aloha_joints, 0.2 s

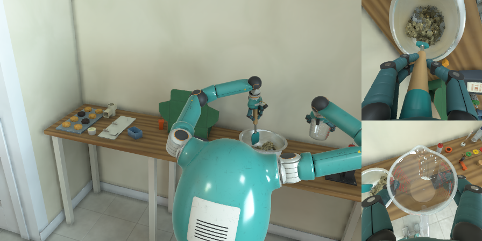R joints 100 105 -48 127 -99 86 -25, 485 -365 321, 68 -19 -71, -27 -96 0, 94, tips 0 -56 146, 12 57 147, -12 54 147. L joints 122 34 -65 74 -93 93 -147, 574 -38 257, 30 -10 -95, -77 56 -30, 10, tips 0 15 145, 12 -13 146, -12 -12 146. Torso joints 432. Base. Camera -1079 -153 1027, 85 28 -45, 33 -94 3
[2.125, 0.589, -1.143, 1.293, -1.617, 1.625, -2.574, 0.08, 0.000, 0.015, 0.145, 0.012, -0.013, 0.146, -0.012, -0.012, 0.146, 1.753, 1.833, -0.837, 2.217, -1.732, 1.497, -0.429, 0.75, 0.000, -0.056, 0.146, 0.012, 0.057, 0.147, -0.012, 0.054, 0.147, 0.432, 0.000, 0.000, 0.000]

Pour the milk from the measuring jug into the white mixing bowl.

[2.124, 0.590, -1.143, 1.297, -1.618, 1.624, -2.572, 0.00, 0.000, -0.015, 0.128, 0.012, 0.013, 0.132, -0.012, 0.013, 0.132, 1.756, 1.831, -0.835, 2.217, -1.729, 1.502, -0.430, 0.63, 0.000, -0.020, 0.142, 0.012, 0.028, 0.146, -0.012, 0.025, 0.145, 0.433, 0.000, 0.000, 0.000]
